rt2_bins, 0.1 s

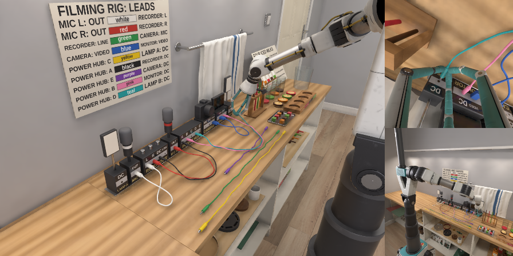R 594 -593 38, 34 -1 -94, 4 100 0, 4, tips 0 -17 198, 4 1 199, -3 1 199. Base. Camera 48 555 600, 52 -72 -46, -81 -59 0

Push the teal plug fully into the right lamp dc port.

0 130 128 128 128 127 129 232 128 128 128 128 128 128 128 128 128 128 128 128
